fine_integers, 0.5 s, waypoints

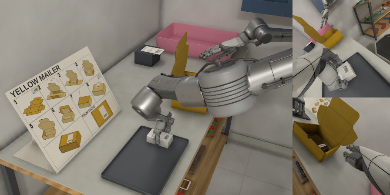R 504 -401 877, 13 5 -99, 94 31 14, 40, tips 30 104 101, 29 155 105, 5 166 110, -19 157 105. L 619 164 809, 0 -2 -100, 7 100 -1, 46, tips 14 -20 134, 25 -81 135, 7 -82 135, -12 -81 132. Base. Camera 354 1014 1512, 31 -80 -52, -93 -37 2
50425,-40064,87721,17860,24821,1722,3989,3039,10419,10080,2906,15467,10461,457,16590,11030,-1901,15673,10520,61941,16449,80912,1146,31360,-234,4556,1351,-1970,13403,2467,-8127,13514,651,-8164,13542,-1159,-8106,13183,0,0,0

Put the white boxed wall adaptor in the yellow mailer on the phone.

50419,-40045,87734,17857,24817,1715,4051,3009,10392,10144,2915,15479,10447,468,16518,11094,-1887,15599,10486,61914,16300,82817,940,31373,-234,2990,1449,-3466,13165,2417,-7275,13414,651,-7563,13442,-1159,-7794,13078,-1,25,4
